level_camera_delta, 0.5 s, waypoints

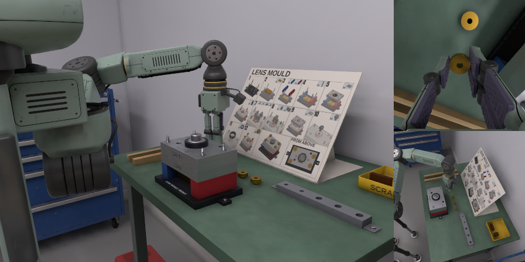R 46 258 900, 0 100 0, -47 0 -88, 26. Base. Camera 1188, -1 24 97, 100 4 0

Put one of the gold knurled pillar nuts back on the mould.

R479431484501378501492 B500500500
